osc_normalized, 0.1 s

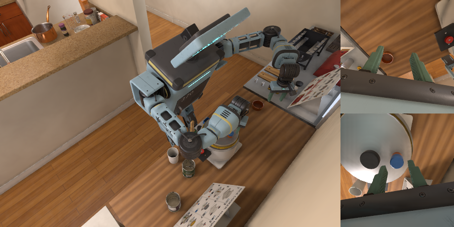R 388 7 271, 0 1 -100, 93 36 0, 43. L 442 323 310, 0 0 -100, -70 -71 0, 56. Base. Camera 651 -603 1209, -49 37 -79, 67 74 -7

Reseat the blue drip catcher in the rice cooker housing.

[-0.002, 0.001, 0.036, 0.000, 0.000, 0.000, 0.21, 0.000, 0.000, 0.000, 0.000, 0.000, 0.000, -0.02, 0.000, 0.000, 0.000]
